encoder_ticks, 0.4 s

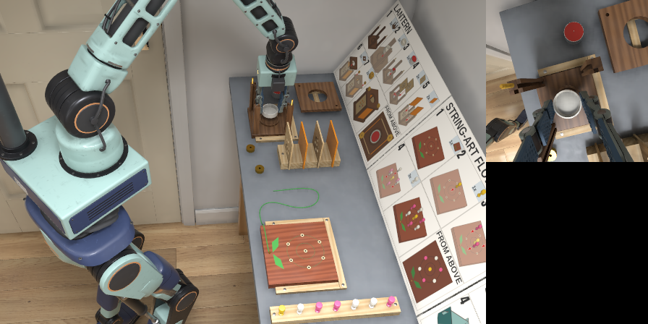R joints 9 41 -6 103 26 34 96, 547 -74 74, 13 15 -98, 76 -65 0, 46. Torso joints 405. Base. Camera -308 -749 1061, 49 44 -75, 69 -72 3
2152,2513,1983,3220,2340,2432,3139,46,405,0,0,2048

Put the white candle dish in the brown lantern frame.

2161,2550,1995,3216,2353,2399,3121,43,405,0,0,2048
